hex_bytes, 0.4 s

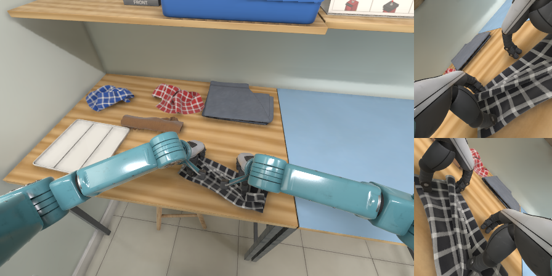R 112 536 298, 0 100 -4, 3 4 100, 72, tips 14 1 124, 22 90 126, 4 88 125. L -38 533 344, -1 100 -2, -37 -3 -93, 57, tips 15 -12 124, 21 -84 125, 4 -84 125. Base. Head 9 49. Camera 1332, 0 75 66, 100 0 0

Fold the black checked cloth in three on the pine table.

7FE7C580580080080022180A7DF7F57FC8137F880C84E7FC8028367F580080080050880B82E8008007F48017FC7D37F4800800800800800
